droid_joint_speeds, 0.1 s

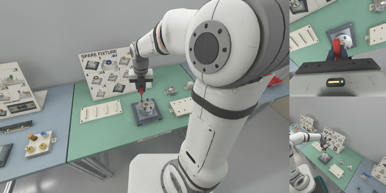R joints -23 8 116 0 56 20, 448 167 1024, 0 0 -100, 5 -100 0, 17. Torso joints 462. Camera 1 150 1489, 65 0 -76, 0 -100 0

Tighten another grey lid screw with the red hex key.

[-0.03, -0.01, 0.01, -0.01, 0.01, -2.14, 1.00, 0.000]
